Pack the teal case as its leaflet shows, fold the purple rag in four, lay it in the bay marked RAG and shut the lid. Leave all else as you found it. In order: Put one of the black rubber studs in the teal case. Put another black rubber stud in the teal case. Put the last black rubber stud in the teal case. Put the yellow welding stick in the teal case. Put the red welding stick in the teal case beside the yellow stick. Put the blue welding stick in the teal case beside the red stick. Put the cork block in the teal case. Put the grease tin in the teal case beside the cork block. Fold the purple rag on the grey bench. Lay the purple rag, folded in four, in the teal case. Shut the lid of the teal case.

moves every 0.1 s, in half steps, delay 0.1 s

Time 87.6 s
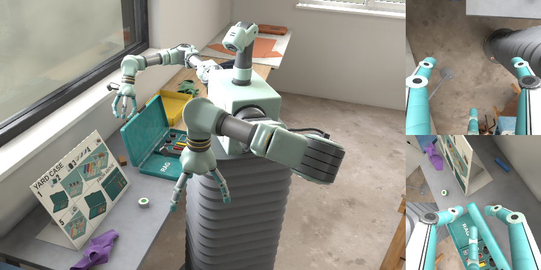C531 R408706618489586451477546586044t500470647i526515647m474515647e478652677 L498664438500600500473500596142t500582647i571459647m429459647e560612406

R383586449525450545500
R390596453529448546500
R396604456535448545500
R400610458537446543500
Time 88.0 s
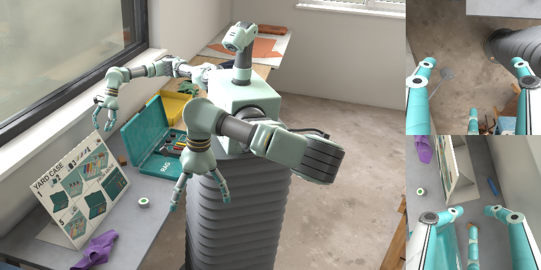C531 R387719609481588456445527579044t500470647i526515647m474515647e462663666 L498664438500600500473500596142t500582647i571459647m429459647e560612405

R404614459542446540500
R407618462544448538500
R411618462543450534500
R419618466542454530500
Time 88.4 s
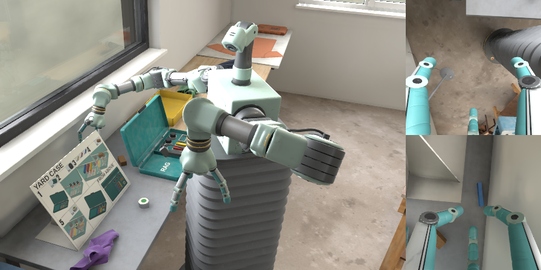C531 R368740602471591470418493557044t500470647i526515647m474515647e447675647 L498664438500600500473500596142t500582647i571459647m429459647e560612405

R432604470535462522500
R451586477526474517500
R469556489516484511500
R487530496
